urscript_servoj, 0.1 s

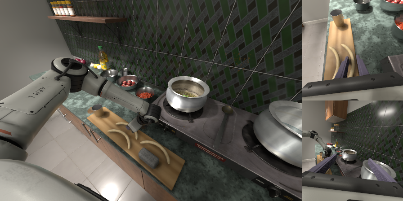R joints -22 30 75 133 -55 82 -34, 307 -341 365, 74 67 -7, 67 -74 0, 128. L joints 92 30 -123 102 -113 92 154, 459 297 29, 15 60 -79, 97 -24 0, 30. Torso joints 398. Base. Head 23 40. Camera 148 33 546, 70 30 -64, 39 -92 0
servoj([-0.3815, 0.5151, 1.3161, 2.3230, -0.9615, 1.4253, -0.6006]) # right
rq_move(0) # right
servoj([1.6126, 0.5172, -2.1523, 1.7776, -1.9774, 1.6038, 2.6943]) # left
rq_move(195) # left
set_torso([0.398])
set_base([0.000, 0.000, 0.0000])
set_head([0.4035, 0.7006])

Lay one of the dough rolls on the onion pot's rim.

rq_move(229) # left
set_base([0.000, 0.000, -0.0001])
